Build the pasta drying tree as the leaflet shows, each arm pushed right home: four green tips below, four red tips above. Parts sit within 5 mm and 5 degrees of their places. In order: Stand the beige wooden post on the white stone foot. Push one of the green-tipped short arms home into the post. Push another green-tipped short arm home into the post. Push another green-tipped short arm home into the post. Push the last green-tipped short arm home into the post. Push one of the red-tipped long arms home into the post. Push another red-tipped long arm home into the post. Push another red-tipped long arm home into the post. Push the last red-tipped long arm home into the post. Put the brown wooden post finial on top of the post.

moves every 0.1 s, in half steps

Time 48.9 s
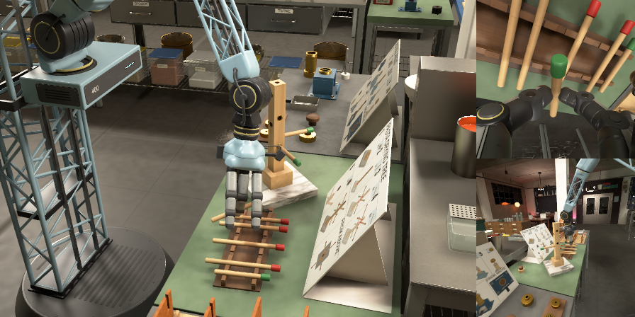C531 R496693516490596473517475405005t500485675i530599675m500513677r470600674e457536581

R463460580487450476500i500498501
R458458587486442477500
R459456594488436481500i500499500r500498501
R464460597491432485500
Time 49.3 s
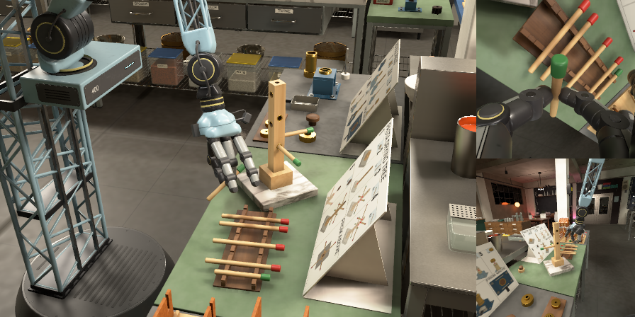C531 R489684535519592466551461423005t500485675i530597676m500513677r470598675e447519600

R466466601492430490500
R469472608490428496500i500498501r500498500
R466476613491430504500
R462480615494434510500r500498500e453466551
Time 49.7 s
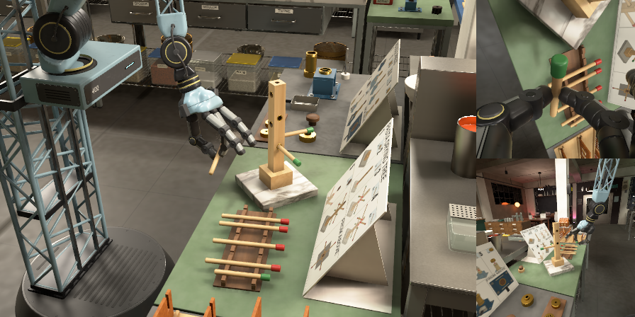C531 R482678559536590475582457462005t500485675i530595676m500513677r470595676e438511616

R465484615494438517500e444466541
R475486614491442523500e442468533
R499488600489450522500e456476537
R522488584487458518500e476488546
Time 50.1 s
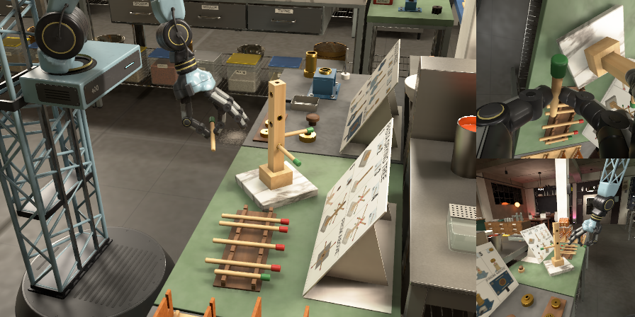C531 R479675582532593482595468501005t500485675i530595677m500513677r470594676e428504626

R541492567483466513500e492500551
R552492553481472507500e506508555
R557492542483478504500t500519491i500499500m500470484r500500501e515514563
R562494536483480504500t500513495i500498500m500478490r500498501e519520573
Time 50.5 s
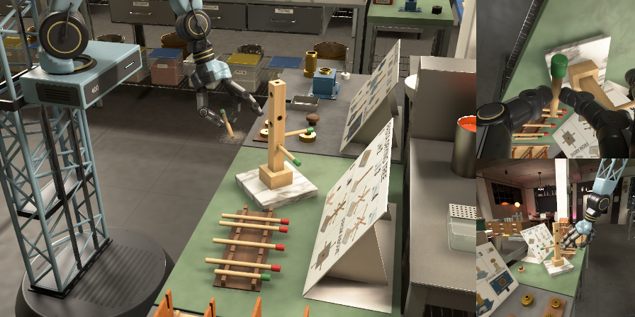C531 R490673593531592476594475524005t500485675i530594677m500513677r470595676e428505639

R569494533480480502500t500508497i500497501m500486494r500497502e523528582
R576494530478480501500i500499500r500498501
R580494523477482500500t500510496i500501500m500484493r500501500
R573498514479484499500t500511496i500502499m500483493
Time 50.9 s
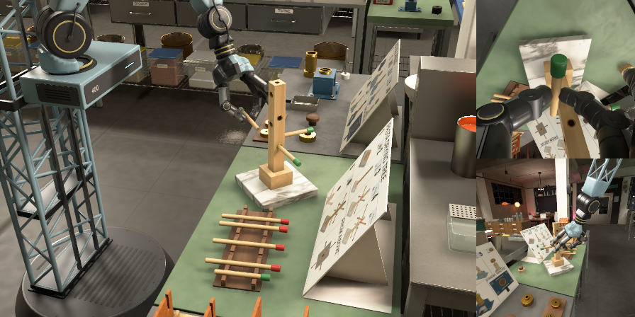C531 R506672598533589467590482540006t500484675i530593677m500513677r470593677e434512655

R556498504486488496500t500513494m500479490
R530498497t500515493m500476488
R508500498497498498500t500518492m500472486r500500499
Rt500514494m500476489r500499500
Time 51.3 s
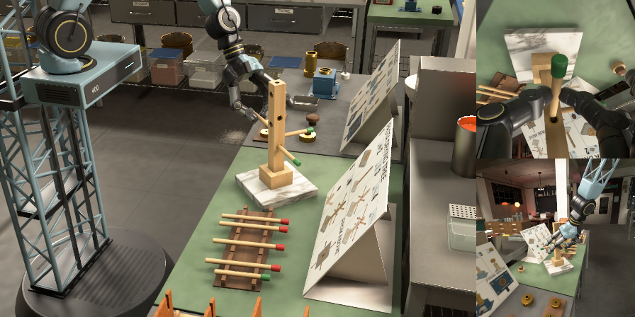C531 R512672598535587464588483544005t500485675i530594676m500513677r470594677e437516662

Rt500509497i500498501m500485494r500498500
R501498498t500508497i500499501r500499500
R503494495500498500500r500501500
R504490493i500501500
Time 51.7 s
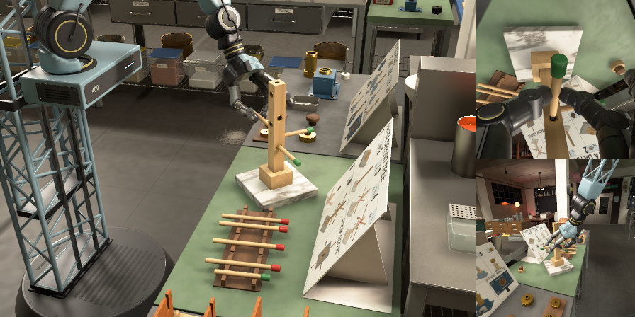C531 R512671597535586464588483545006t500484675i530593677m500513678r470594677e437516662

R505494491
R506498490
R506500487
R506500487
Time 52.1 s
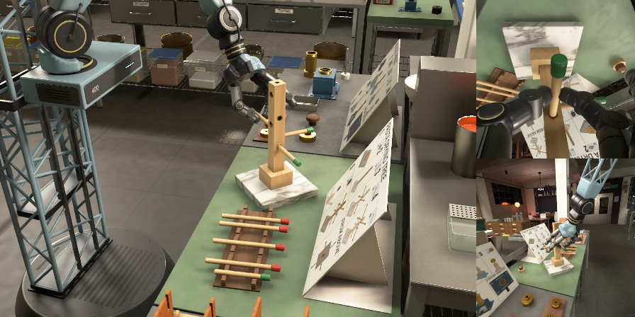C531 R513671595535586464588483545006t500484675i530594677m500513678r470594677e438515660

R507498485
R509500482
R511500478
R513502475
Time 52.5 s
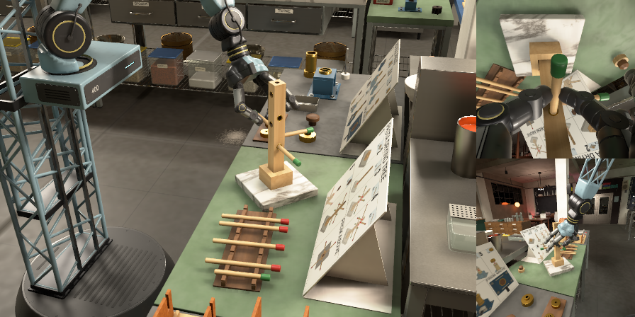C531 R516671591535586464588483545006t500484675i530594677m500513678r470594677e439515657

R513500475
R511500478
hold
R500498496
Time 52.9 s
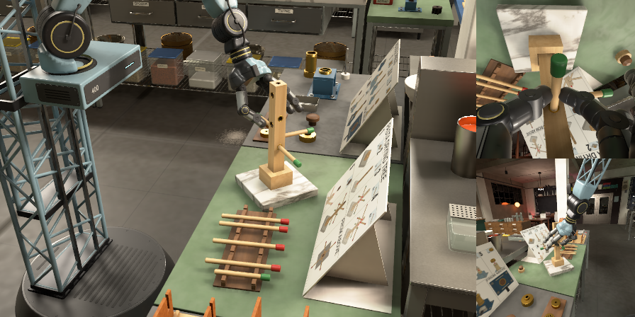C531 R517671587535586464588483545006t500484675i530594677m500513678r470594677e441516653

hold
hold
R500500500t500506498m500490496
R499500502t500501499m500498499
Rt500499500m500501500
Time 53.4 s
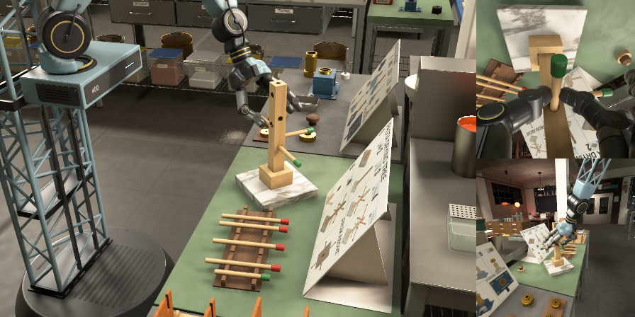C531 R517671587536586464588483545007t500484675i530594677m500514678r470594677e441516653

hold
Rt500499500
Rt500499500m500501500
R500498500t500496500m500503500
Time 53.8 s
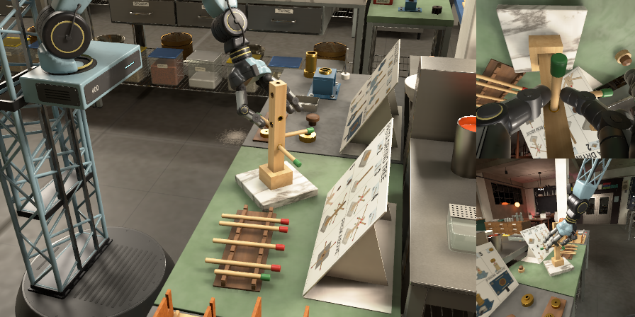C531 R517671587536586464588483545010t500482676i530594677m500516678r470594677e441516653

R498496499t500494500i500513493m500506500r500513493
R498490499t500496500i500519490m500505500r500519489
R497484498i500519489m500503500r500520488
R497474498t500499500i500514490r500518488
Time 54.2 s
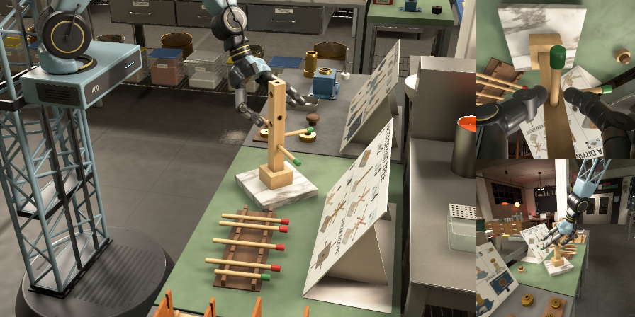C531 R517669587536586464588483545020t500478676i530609669m500521678r470608669e439514652

R493464496503500499500i500511491r500512491
R483440497504504493500i500511491r500507494
R474422496509508485500r500504497
R469420497514512478500i500504496
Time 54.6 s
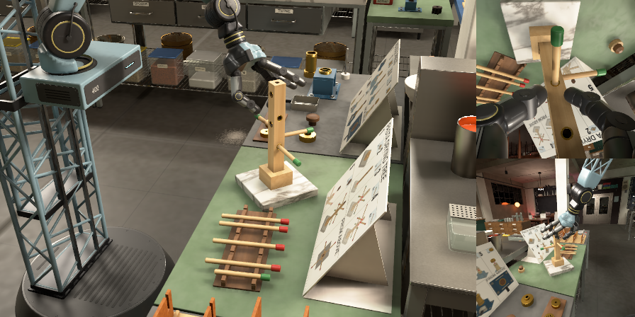C531 R514657587540585466587476542021t500477676i530623658m500521678r470623658e426505646

R469432490515514476500
R471438489516516474500i500501499
R471444478519522472500
R470450458522528471500
